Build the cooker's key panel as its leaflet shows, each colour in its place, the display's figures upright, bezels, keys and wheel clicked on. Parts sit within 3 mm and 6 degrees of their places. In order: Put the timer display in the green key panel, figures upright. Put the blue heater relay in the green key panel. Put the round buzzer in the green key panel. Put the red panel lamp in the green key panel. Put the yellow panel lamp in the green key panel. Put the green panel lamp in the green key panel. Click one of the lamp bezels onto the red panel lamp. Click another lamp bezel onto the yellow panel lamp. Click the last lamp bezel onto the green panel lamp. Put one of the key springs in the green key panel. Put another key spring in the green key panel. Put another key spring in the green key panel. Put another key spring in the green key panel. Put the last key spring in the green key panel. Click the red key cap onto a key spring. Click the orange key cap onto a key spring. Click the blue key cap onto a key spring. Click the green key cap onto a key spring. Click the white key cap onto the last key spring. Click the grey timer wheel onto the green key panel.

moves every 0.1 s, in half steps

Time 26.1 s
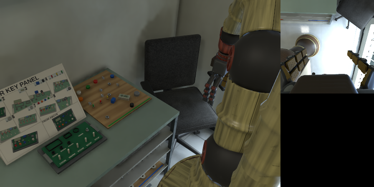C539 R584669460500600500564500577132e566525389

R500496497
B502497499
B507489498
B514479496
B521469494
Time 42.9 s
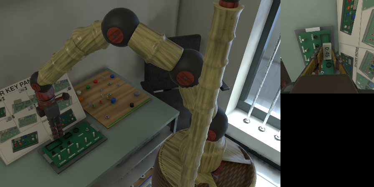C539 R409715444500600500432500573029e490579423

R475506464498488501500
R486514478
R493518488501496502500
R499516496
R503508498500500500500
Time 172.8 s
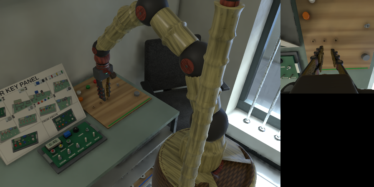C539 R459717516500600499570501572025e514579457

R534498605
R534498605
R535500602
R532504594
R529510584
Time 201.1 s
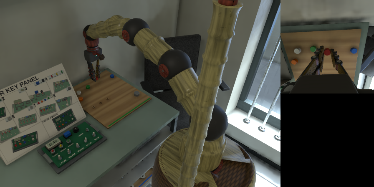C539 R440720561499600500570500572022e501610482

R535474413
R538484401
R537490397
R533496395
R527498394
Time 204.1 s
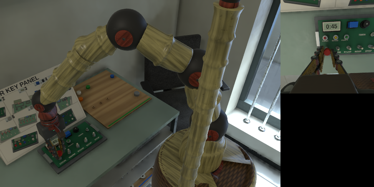C539 R419718421500600500570500572022e495576412

hold
R503496500
hold
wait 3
R502496503
hold
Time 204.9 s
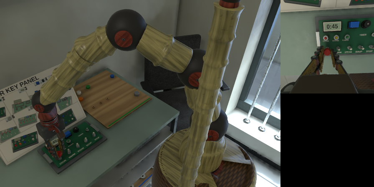C539 R418718421500600499570501572022e495576412

hold
hold
R502498499
R502500499
R503504500
R503506500
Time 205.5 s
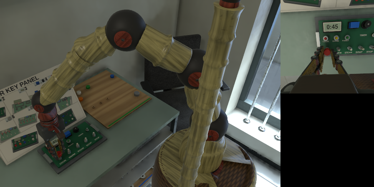C539 R418719421500600499570501572022e494576412

R503504500
R503500500
hold
hold
hold
R502500499
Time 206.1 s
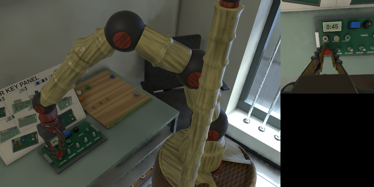C539 R418720421500600499570501572022e494577412

R502504499
R503508500
R503512500
R503512500
R503518500
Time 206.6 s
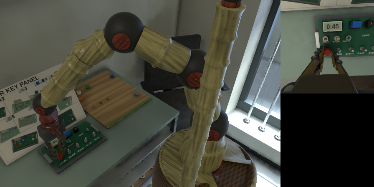C539 R418722421499600499570501572022e493578412

R503520500502500499500
hold
R503522500
hold
hold
R503508500
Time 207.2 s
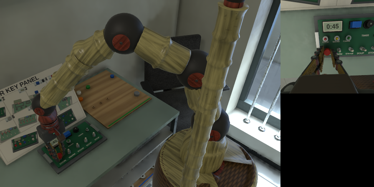C539 R418722421500600500570500572022e492579412

R503498500
R503492500
R503490500
hold
hold
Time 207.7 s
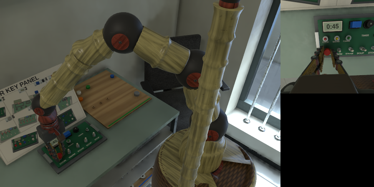C539 R418722421500600500570500572022e493578412

R503492500
R503494500
hold
hold
R503494500498500501510
R503494500498500501509
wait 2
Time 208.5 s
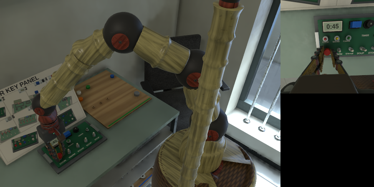C539 R418722421500600500570500572022e493578412

hold
hold
hold
hold
R503496500
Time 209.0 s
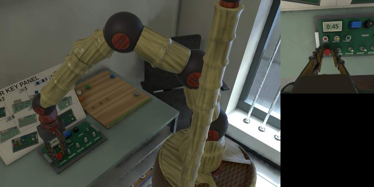C539 R418721421500600500570500572031e493578412

R503490500
R507484502500500500505
R512480506
R525480513
R541482524
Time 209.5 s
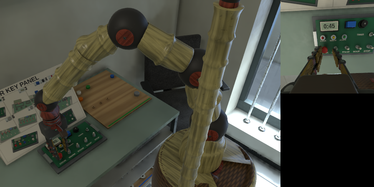C539 R422718423500600500570500572036e496575412

R559488538
R572492548500502500500
R583494560
R587496567500502500500
R583496573
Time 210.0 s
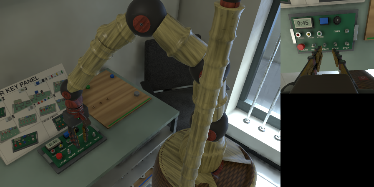C539 R442717438499600499571501571036e508569418

R577498575502502499500
R565498576
R555498576502502499500
R544496577502502499500
R537496578502502499500
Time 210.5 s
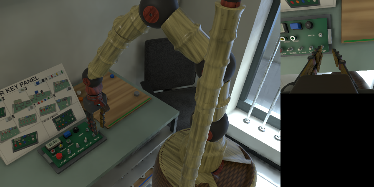C539 R457717458499600499572501570036e516566427

R527498578502502499500
R517498578502502499500
R505496579502502499500
R495496579
R485496579503502500500
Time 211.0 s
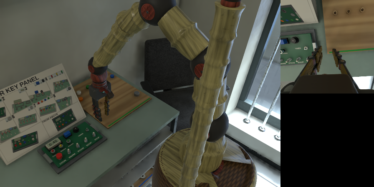C539 R459717479500600499573501568036e516569437

R477498578
R468496580503502500500
R458496580
R448498580500502500500
R439498579501502502500
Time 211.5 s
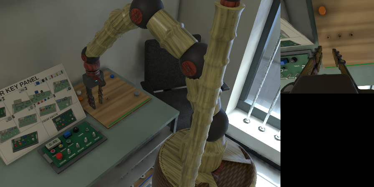C539 R447717501500600499574500567036e509577449

R434500575501502502500
R432504569501502502500
R434508563
R440512553501502502500
R448512544
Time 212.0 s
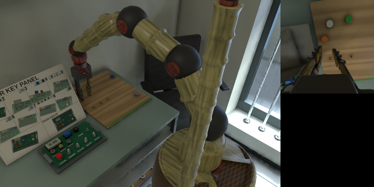C539 R430720518500600499576500566036e498591460

R457508533
R468502524
R481498515
R492496509
hold
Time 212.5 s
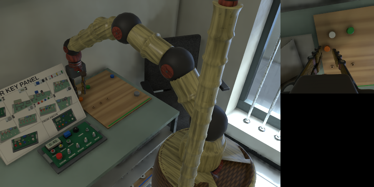C539 R423721523500600499576500566036e493599463

hold
R502498499
hold
hold
R503502500
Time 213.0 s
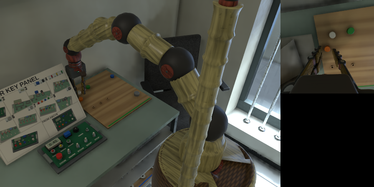C539 R423721523500600500576501566036e493599463

R503510500
R503520500
R502524499
R503522498
R504518499
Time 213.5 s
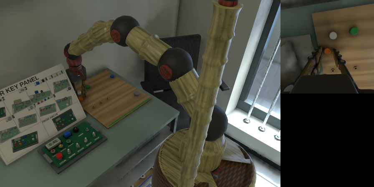C539 R423727523500600499576501566036e492602464

R503512500
R503506500
hold
R504498499500500500478
hold
R502496499
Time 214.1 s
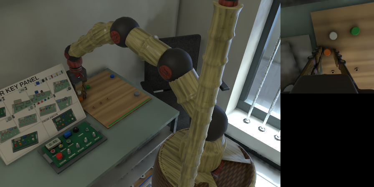C539 R423729523500600499576500566036e491603465

hold
hold
hold
hold
hold
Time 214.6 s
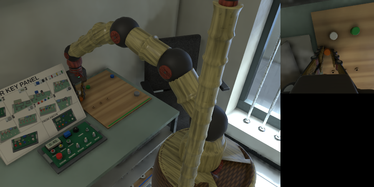C539 R423729523500600499576500566023e491603465

hold
hold
hold
R503492500
R503484500
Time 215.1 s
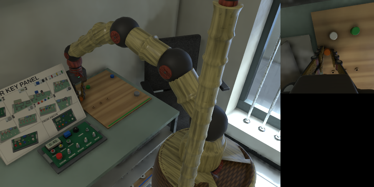C539 R423729523500600499576500566022e491603465

R504474499
R506466498
R516460491
R528460484
R549466468
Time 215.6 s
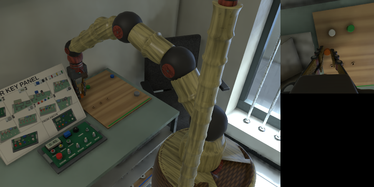C539 R425721521500600500576501566022e495596462

R562472456
R575478440500498500500
R582484430
R582490423499498498500
R573494421499498498500
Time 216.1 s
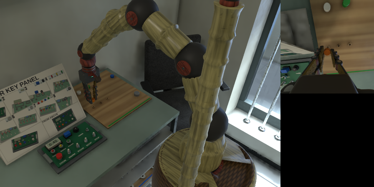C539 R442716507499600501575501566022e507580451

R561496421499498498500
R552498420499498498500
R542498420499498498500
R531496419499498498500
R518496418499496498500
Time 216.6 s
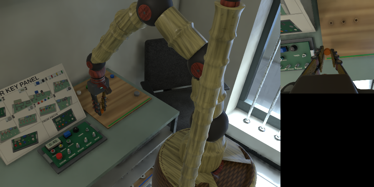C539 R457716483499600501573500568022e515571439

R508496418
R498498418497498500500
R487498417
R474496417498498501500
R466496415
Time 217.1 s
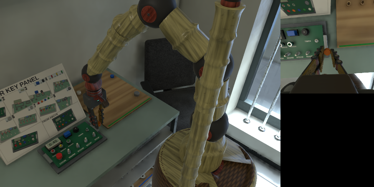C539 R455716463500600501572500569022e515567428

R454496417498498501500
R443496418498496501500
R436496423
R437498430
R440496440
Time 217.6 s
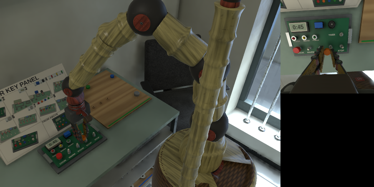C539 R441716442500600501571499571022e507569419

R446498448498498501500
R454500460
R463504468
R477504480
R489504488
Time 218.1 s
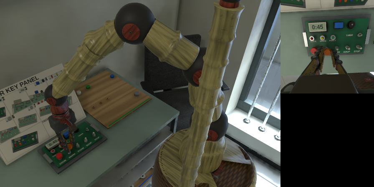C539 R427718429500600501570500572022e500573415

R496500495
hold
hold
hold
R503500500
R503502500
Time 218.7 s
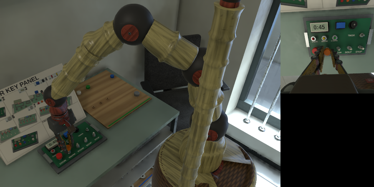C539 R426718429500600500570500572022e499574415

R503504500
R503504500
R503502500
R503500500
hold
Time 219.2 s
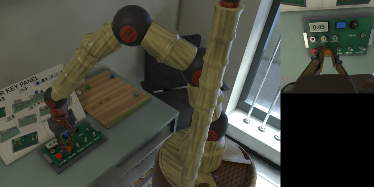C539 R426720429500600500570500571022e498574415

hold
Re484502502
hold
hold
R503500500
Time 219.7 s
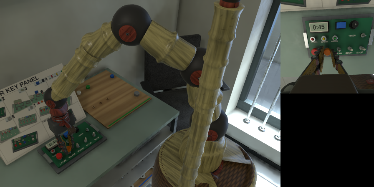C539 R426720429500600500570500571022e498574415

R503504500
R503508500
R503512500
R503512500
R503516500
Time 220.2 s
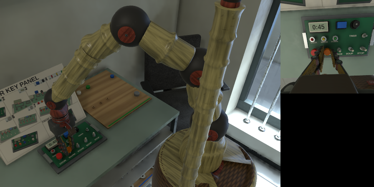C539 R426722429500600500570500572022e497575416

R503518500
R503520500
hold
hold
R503508500
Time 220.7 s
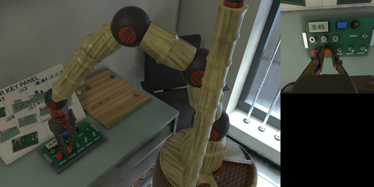C539 R426722429499600500570501572022e496576416

R503498500
R503492500
R503490500
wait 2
R503492500
R503494500
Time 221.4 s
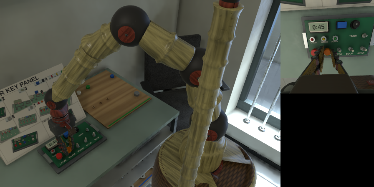C539 R426722429499600500570501571022e497575416

hold
hold
R503494500500500500510
R503494500500500500509
hold
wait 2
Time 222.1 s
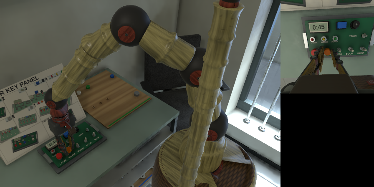C539 R426721429499600500570501572025e497575416

hold
R503494500
R503486500
R505478506500500500505
R511476517
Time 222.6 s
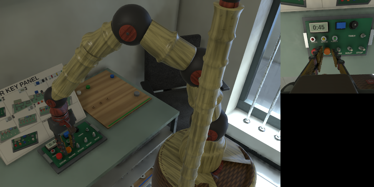C539 R427719429500600500570500572031e498574416

R518480537
R525486556
R531492577
R536496591
R538498599
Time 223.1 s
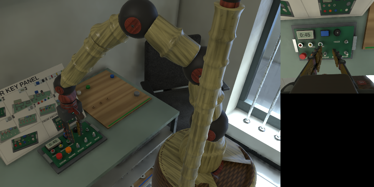C539 R433717446499600499570501572036e503572423

R538498599
R536496601
R535496602
R533496603
R533498603
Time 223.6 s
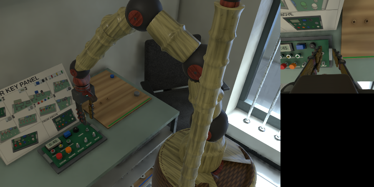C539 R442717473499600499570501572036e507573436

R530496603
R530498603
R529496604
R529496604
R526496603
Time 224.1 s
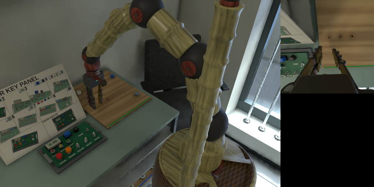C539 R449717498500600499570501572036e509577450

R526498603
R524498605
R522496604
R522496604
R520496605
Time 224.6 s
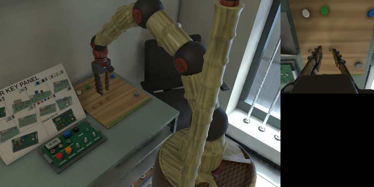C539 R455717529500600499570501572036e511585465

R519498604
R517498605
R517498605
R514498605
R512500599
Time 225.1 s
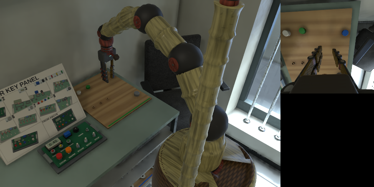C539 R460717558500600499570501572036e512598480

R511506590
R509512574
R508516560
R504512542
R502504526
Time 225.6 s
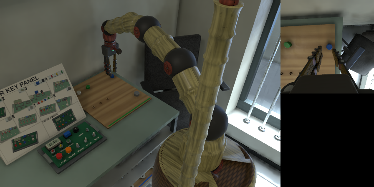C539 R462721577500600499570501572036e512614492

R501498512
hold
R500496497
hold
hold
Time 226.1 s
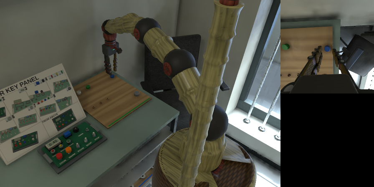C539 R462721579500600500570500572036e512615493

hold
hold
R498496494
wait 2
R502496496
hold
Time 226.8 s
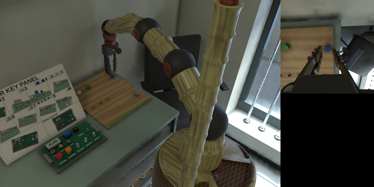C539 R462721579500600500570500572036e512615492

hold
R503502498
R504510499
R503520498
R500524497
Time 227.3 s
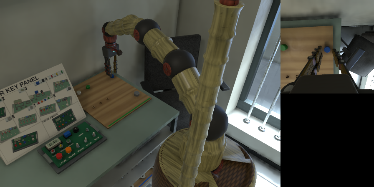C539 R462725579500600500570500572036e512617493

R499522498
R500516497
R500510497
R502504496
R500500497
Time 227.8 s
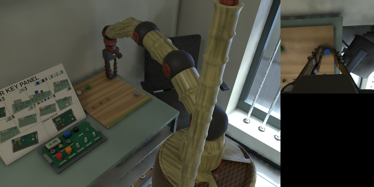C539 R462729579500600500570500572036e511620494

hold
R500496497500500500478
hold
hold
hold
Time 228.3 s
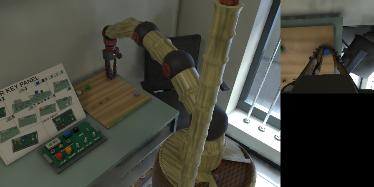C539 R462729579500600500570500572026e511620494

hold
hold
hold
hold
hold
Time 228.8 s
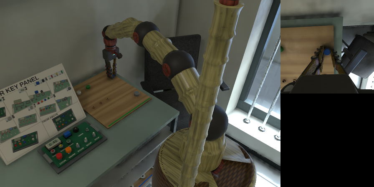C539 R462729579500600500570500572022e511620494

hold
R500494497500500500490
R500488497
R500478497
R500464493
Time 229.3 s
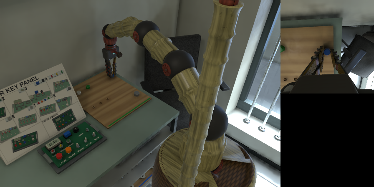C539 R462726579500600500570500572022e512619493

R499454486
R496454468
R492460450
R488468428
R484478409
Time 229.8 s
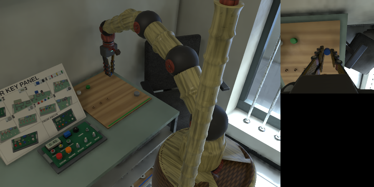C539 R461717570500600500570500572022e512606486

R481486399
R480494395
R482496393
R482496393
R483496395
